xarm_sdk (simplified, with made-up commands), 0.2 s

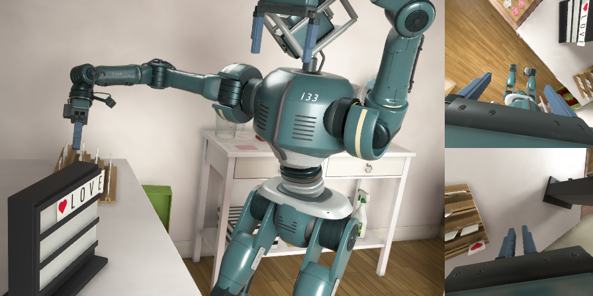R 429 -485 204, 33 31 -89, 54 71 45, 15. L 399 121 556, 0 0 -100, 0 -100 0, 110. Base. Camera 1288 646 637, -78 -56 -28, -61 79 11
right.set_servo_cartesian([428.8, -484.6, 204.5, 153.2, 3.5, 140.7])
right.set_gripper_position(116)
left.set_servo_cartesian([398.8, 120.6, 555.9, 180.0, 0.0, 0.0])
left.set_gripper_position(850)
base.move(0.0, 0.0, 0.0)

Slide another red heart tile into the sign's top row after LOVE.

right.set_servo_cartesian([421.8, -506.0, 201.4, 153.4, -7.9, 119.1])
left.set_servo_cartesian([398.7, 120.7, 556.1, 180.0, 0.0, 0.0])
base.move(-0.1, -0.1, 0.0)
